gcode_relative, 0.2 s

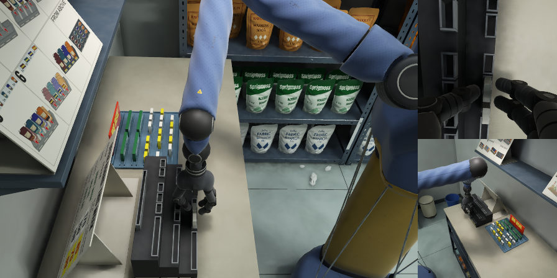R 316 -721 81, 0 0 -100, -34 94 0, 22, tips 0 -23 176, 15 22 178, -15 22 178. Base. Camera 947 -506 1037, -69 -20 -70, -32 95 5

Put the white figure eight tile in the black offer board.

G91 G1 X-1.0 Y-1.0 Z11.8
